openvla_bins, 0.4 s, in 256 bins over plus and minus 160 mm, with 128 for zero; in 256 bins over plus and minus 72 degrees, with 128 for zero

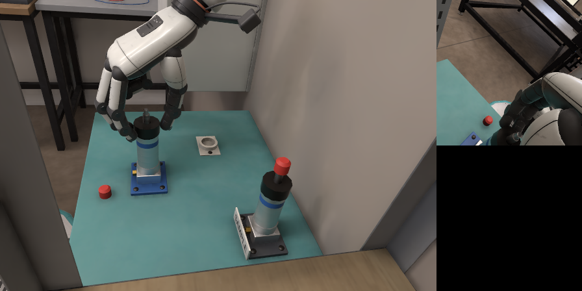R -126 -38 544, -11 78 61, -89 19 -40, 45, tips 20 32 177, 34 98 178, 8 99 178, -14 60 80, -31 59 73. Camera 450, 11 -79 -61

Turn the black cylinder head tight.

127 128 128 131 107 112 99 129 129 128 128 129 128 129 128 128 128 126 136 127 128 133
